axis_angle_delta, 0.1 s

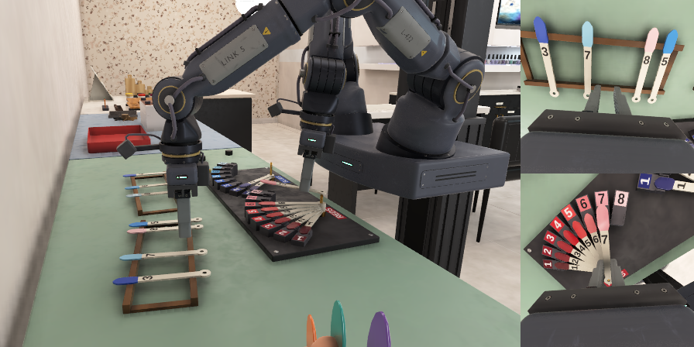R 318 117 78, 10 -7 -99, -53 -85 0, 12. L 585 178 47, 0 0 -100, -18 -98 0, 24. Base. Camera 701 832 330, -35 -90 -27, -93 36 1

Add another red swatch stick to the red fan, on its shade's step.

right position: 0.0 0.0 -0.4; gripper: 0.0
base: 0.0 0.0 0.0
